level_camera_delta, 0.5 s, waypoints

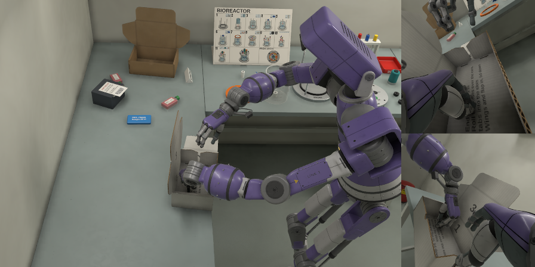R 79 1207 1283, -30 91 -28, -68 -41 -61, 61, tips 15 9 124, 24 85 125, 6 85 125, -10 40 66. L 21 1321 1129, 2 100 -6, 26 -6 -96, 0, tips 15 -42 123, 24 -47 124, 5 -46 123, -10 -43 56. Base. Camera 2137, 3 67 74, 100 -4 0

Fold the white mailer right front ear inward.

R540520580487534519501t500499500i500500500m500501500r500500500 L501510497500499500500t502483492i498506498m500505497r500501500 B500500500
